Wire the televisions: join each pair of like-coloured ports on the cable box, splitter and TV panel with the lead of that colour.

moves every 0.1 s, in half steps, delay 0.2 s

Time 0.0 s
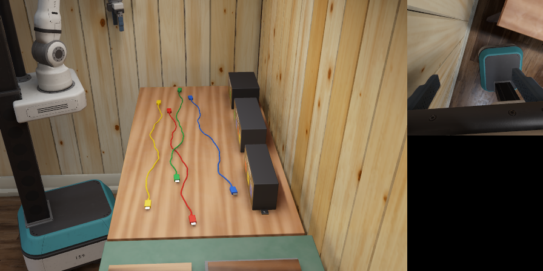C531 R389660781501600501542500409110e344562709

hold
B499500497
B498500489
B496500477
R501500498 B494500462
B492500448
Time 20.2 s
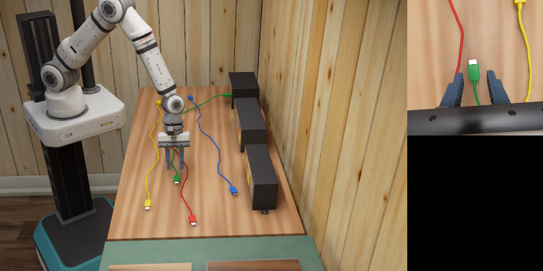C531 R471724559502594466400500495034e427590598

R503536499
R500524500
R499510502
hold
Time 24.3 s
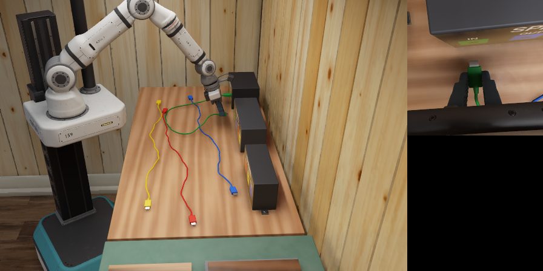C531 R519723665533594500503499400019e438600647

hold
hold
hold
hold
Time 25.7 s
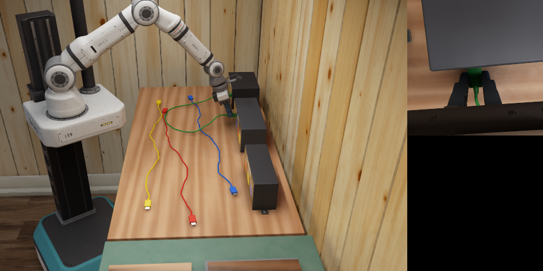C531 R527724665533595501503500400020e442605647

hold
hold
R514498501
R504498500
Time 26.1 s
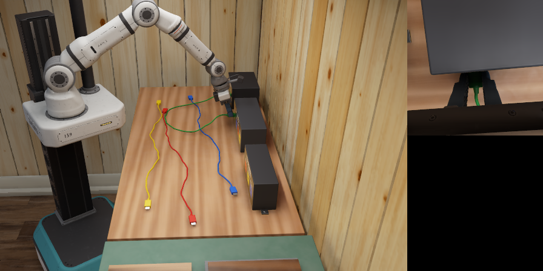C531 R527724665531595501504500400019e443607647

R502498501
R502498501499500497515
hold
hold
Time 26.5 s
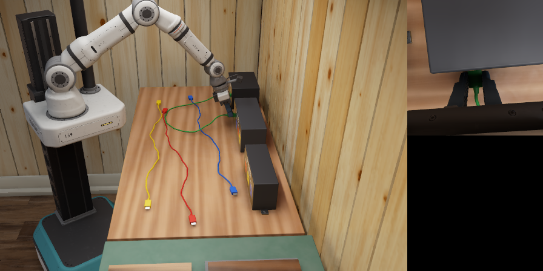C531 R527724665533594501504500400019e442606647

hold
R498496499
R494482500
R490462494500502500500
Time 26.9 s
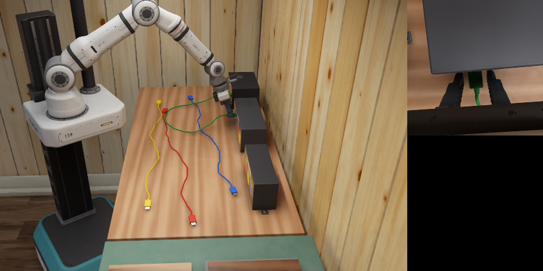C531 R528724665533594501504499400034e442606647

R484442464500512500500
R481438428500522500520
R486458394500532500500
R495486376500540500500
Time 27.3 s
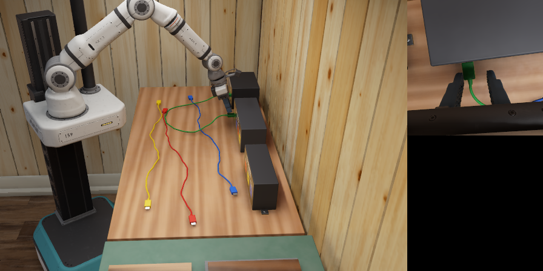C531 R525714659534594499498500400034e438600645

R500500367500546500500
R498504366500546500500
R498502366498546499500
R498504366498546499500
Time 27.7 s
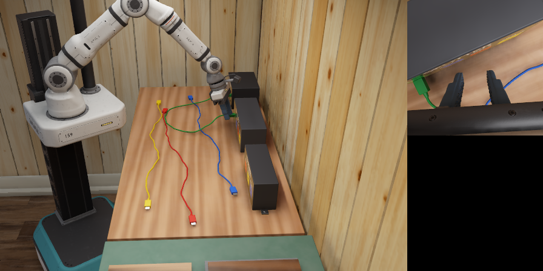C531 R523711632532594489467500406034e436594634

R500504367498546499500
R498504366500546500500
R498502368500546500500
R498502368497546501500
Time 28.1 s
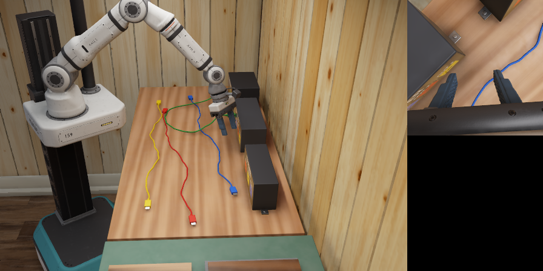C531 R522712599526594478433501425054e438596618

R500504369497546501500
R499504371498546499500
R497510370498546499500
R495518374498544499500
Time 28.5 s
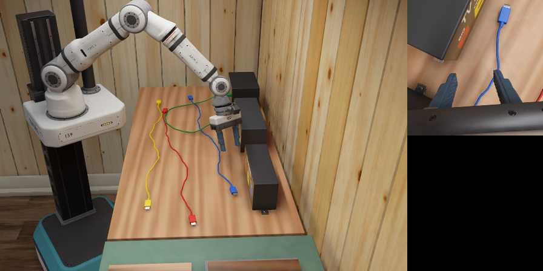C531 R522713573517594471414500449054e440600609

R496532389500534500500
R497542413500522500500
R498538444498510499500
R499528470
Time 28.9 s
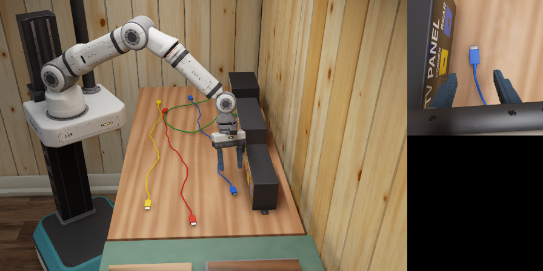C531 R520718548508594467403500476054e443611596

R500514489
hold
hold
hold
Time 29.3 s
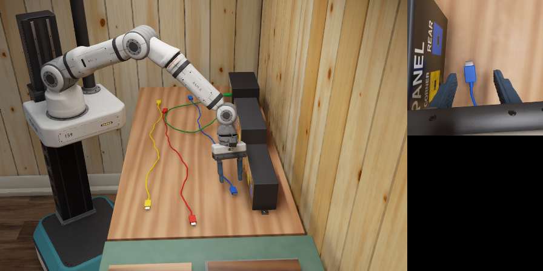C531 R520723541507594466402500479054e444617591

hold
R500510500
R499524497
R499536497
R500540500500498500500
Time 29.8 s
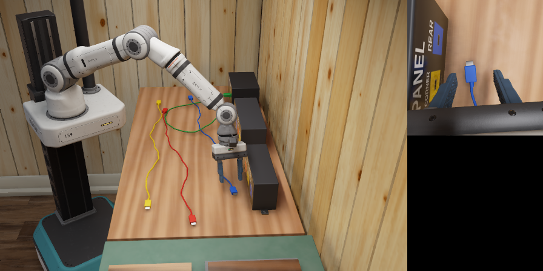C531 R520724542508594466402500479054e445618591

R500532500
R500522500
R500510500
hold
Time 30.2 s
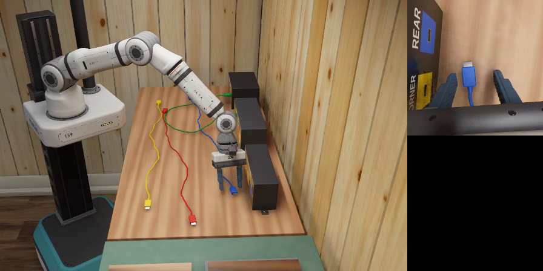C531 R520732541508594466403500478054e446623590

hold
R500500500500500500460
R500500500500500500460
R500502500500500500460
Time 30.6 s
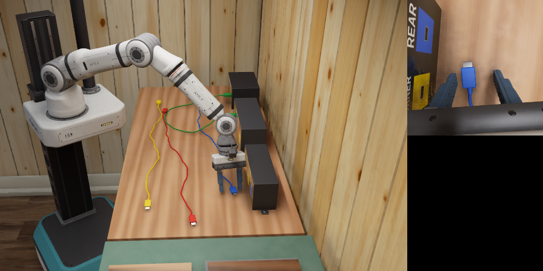C531 R521733541508594466403500478054e447624590

R498500499500500500460
R498500499500500500466
hold
hold
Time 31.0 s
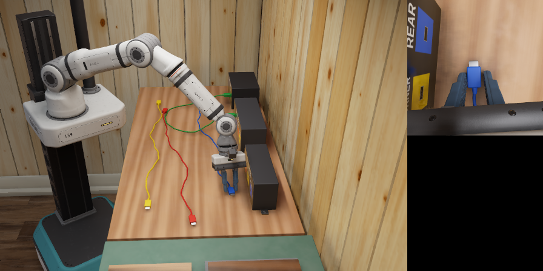C531 R520733541508594466403500478021e447624590

hold
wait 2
R496484500500498500500
R491468501500494500500
R491458501500474500500
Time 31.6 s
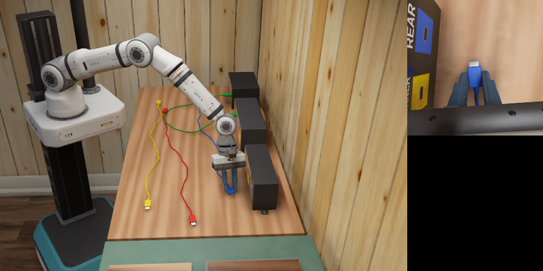C531 R520733541508594466403500478019e447624589

R492458499502454501500
R491456496502442501500
R490458492500438500500
R489466483500438500500
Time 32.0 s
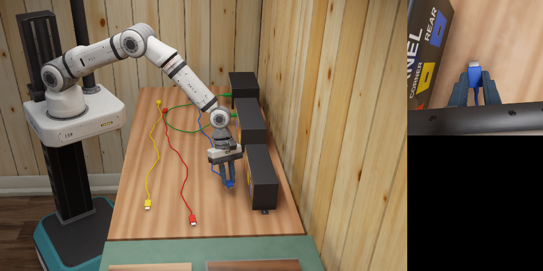C531 R518723541517594471414500449019e441612589

R490476477500436500500
R491492469500436500500
R497506464501436498500
R508518469500436500500
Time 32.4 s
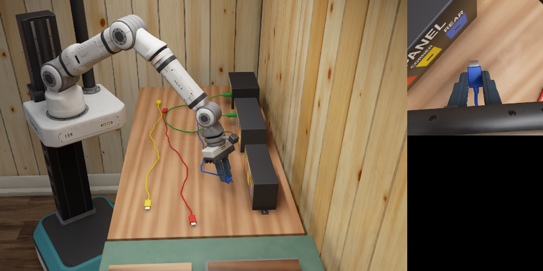C531 R516718537528594480442500419019e436607585

R516520474500438500500
R525516484500444500500
R529512492500454500500
R529510498500472500500
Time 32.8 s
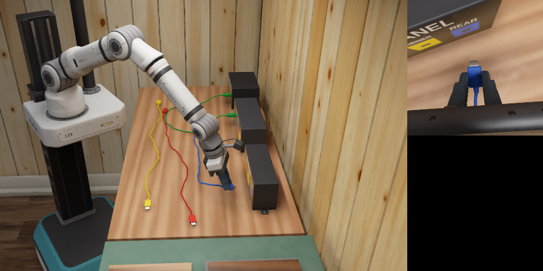C531 R519722530534594496489500401019e435615575

R523506501500486500500
R514502501
hold
hold
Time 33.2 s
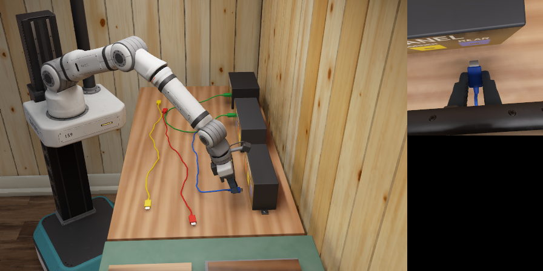C531 R524724530534594501503500400019e437621574

hold
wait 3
R516498498
R530498495
R531500497
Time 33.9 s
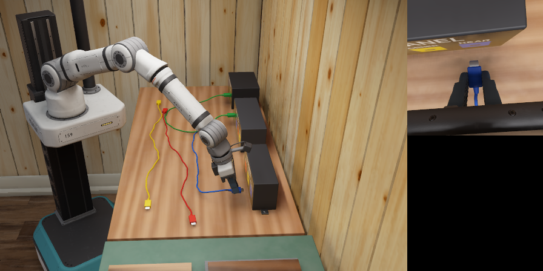C531 R524724530534594501503500400019e437622574

R523500501
R519498501
R521498502499500497500
R525498501
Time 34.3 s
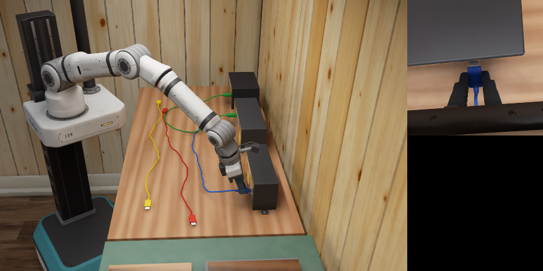C531 R530724529534594501503500400019e440628574

R527498502
R525498503
hold
hold
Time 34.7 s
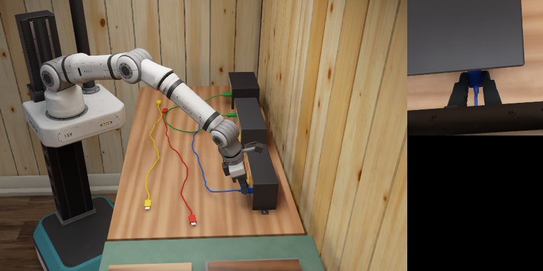C531 R532723529532595501504500400019e442632574

R514498503
R504498501
R502498501
R502498501501500498515
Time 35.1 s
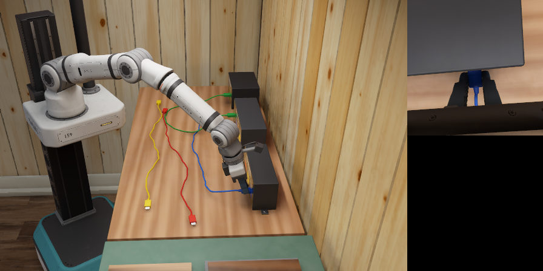C531 R532724529533594501503500400019e442631574

hold
hold
hold
R497496501
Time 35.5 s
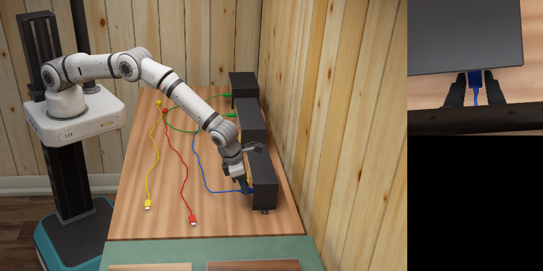C531 R532723529534594501503500400032e441630574

R494482500
R488464504
R475444531500496500500
R465436562500488500500
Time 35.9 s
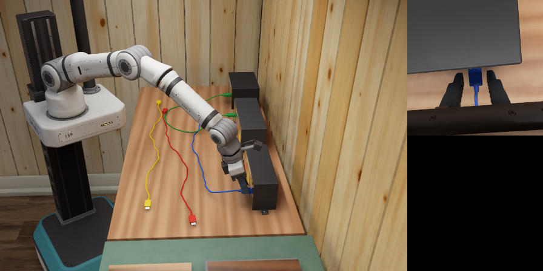C531 R532721529534594501503500400034e441629574

R463454595500478500500
R466484615500470500500
R469500623500466500500
R468500625500464500500
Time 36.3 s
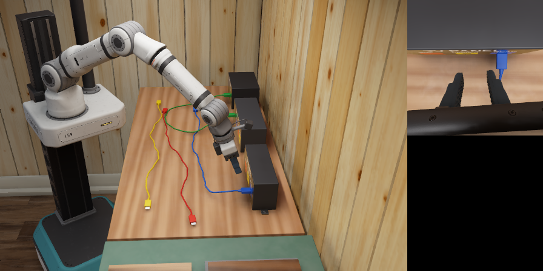C531 R525711545534594505515500401034e436611581

R468500625501464503500
R468502625501464503500
R468504625502464501500
R467502624500462500500
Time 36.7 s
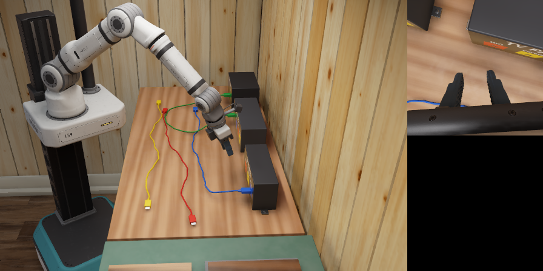C531 R518711573531594513541499409034e433599592

R467502624500462500500
R468502625502464501500
R469502623502464501500
R467502622500464500500
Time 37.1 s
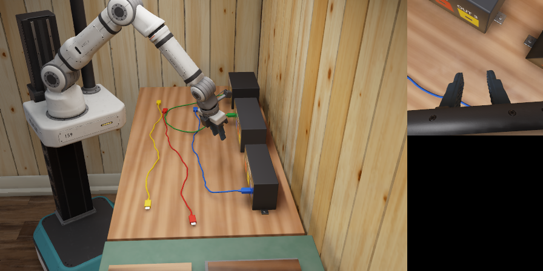C531 R512712600527594521564499424034e432593604

R467502622500464500500
R467500622502464501500
R467502622502464501500
R467502622502464501500
